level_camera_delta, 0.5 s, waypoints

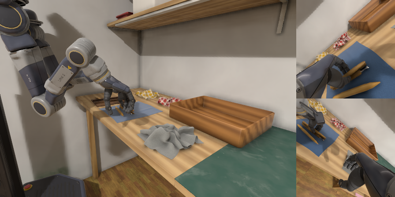R -111 201 563, 0 100 0, 82 0 58, 44, tips 15 18 124, 21 76 125, 4 76 125, -12 77 122, -28 79 109. L -117 282 850, 12 99 7, -83 14 -53, 10, tips 16 -33 124, 23 -58 125, 6 -57 125, -10 -43 56, -22 -42 51. Base. Camera 1070, 0 27 96, 100 -1 0

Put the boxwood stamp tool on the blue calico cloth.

R500500500500500500499t500500500i500500500m500500500r500500500 L500500500500500500505t500503500i500497500m500497500r500500500l501501501
